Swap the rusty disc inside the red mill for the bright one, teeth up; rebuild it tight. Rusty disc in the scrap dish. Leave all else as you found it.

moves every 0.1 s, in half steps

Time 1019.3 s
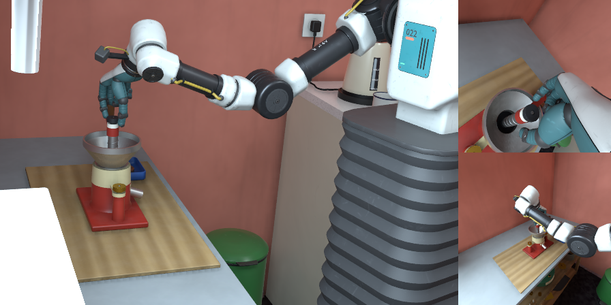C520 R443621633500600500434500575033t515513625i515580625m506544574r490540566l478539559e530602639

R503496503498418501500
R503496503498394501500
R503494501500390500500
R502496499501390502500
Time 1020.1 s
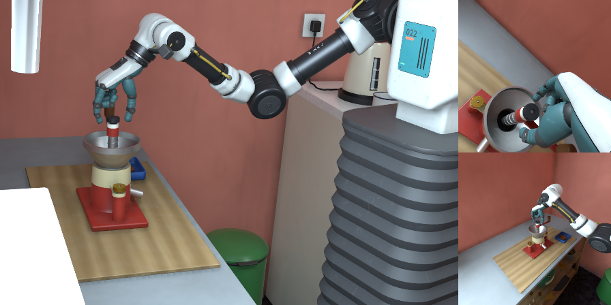C520 R443622633500600501415501447033t515513625i515580625m506544574r490540566l478539559e530608669

R502494499497396499500
R502494499496432500500
R502494499496472502500
R504496500498494501500
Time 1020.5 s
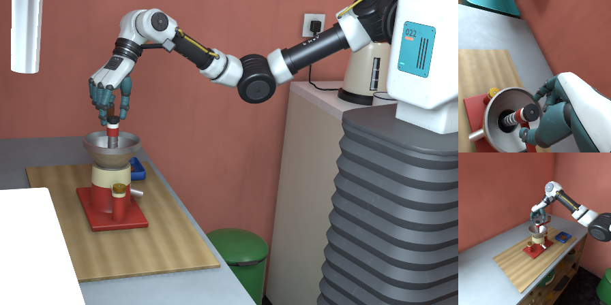C520 R443621633500600499451500413033t515513625i515580625m506544574r490540566l478539559e525601673

R504494500t500506500i500494500
Rt500512500i500488500
Rt500512500i500488500
Rt500512500i500488500
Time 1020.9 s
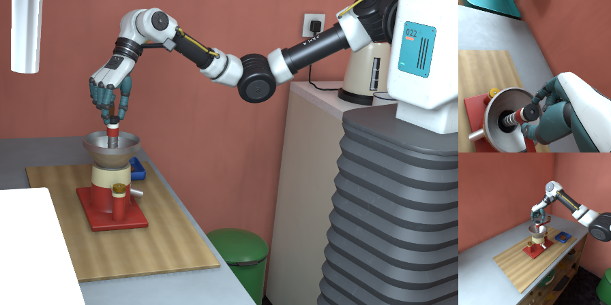C520 R443621633500600499451499413019t515523625i515570625m506544574r490540566l478539559e525601673

Rt500501499i500498499
Rt500506498i501492498m500500498r500500499l501501499
Rt501513495i502485495m500500497r500500497l501501498
Rt502519494i503480494l501501497
Rm500500497r500500497
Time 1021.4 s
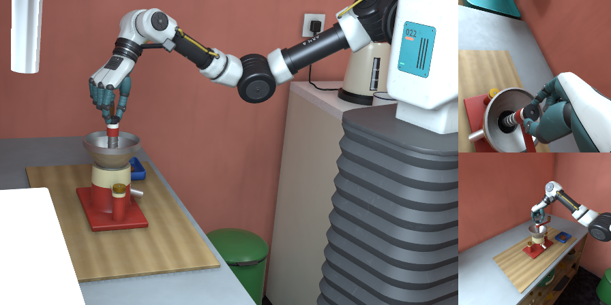C520 R443621633500600499451499413011t515529623i515565625m506544572r490540563l479540557e525601673

Rt502518495i503480494m500500497r500500497l500500498
Rm500500497r500500497l500500498
Rm500500497r500500497l500500498
Rm500500497r500501497l500501498
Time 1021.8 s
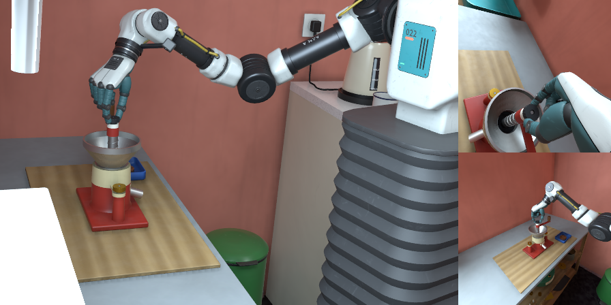C520 R443621633500600499451499413011t515529624i515565625m507544568r490540560l479540554e525601673

hold
Ri503480493m500500497r500501498l500501498
hold
R503496501502510499500m500500497r500501498l500501498
R503496501502530499500
